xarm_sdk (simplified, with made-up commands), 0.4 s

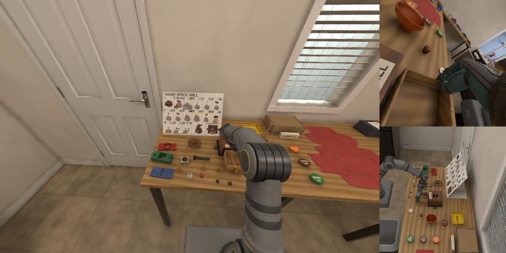R 445 -100 57, -7 -8 -99, -44 -89 10, 0, tips 8 34 103, 20 39 105, 6 45 105. Base. Camera 26 164 631, 78 5 -63, 6 -100 0
arm.set_servo_cartesian([445.1, -100.2, 57.4, 174.0, 1.6, -26.3])
arm.set_gripper_position(0)
arm.move_thumb(7.9, 33.9, 103.0)
arm.move_index(19.8, 39.3, 104.5)
arm.move_middle(5.8, 45.4, 105.1)
base.move(0.0, 0.0, 0.0)

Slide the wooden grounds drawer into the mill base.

arm.set_servo_cartesian([449.1, -99.7, 57.2, 173.5, 1.3, -25.8])
arm.move_thumb(21.7, 71.9, 77.0)
arm.move_index(13.3, 22.3, 94.5)
arm.move_middle(2.8, 22.4, 89.1)
base.move(0.1, 0.0, 0.0)
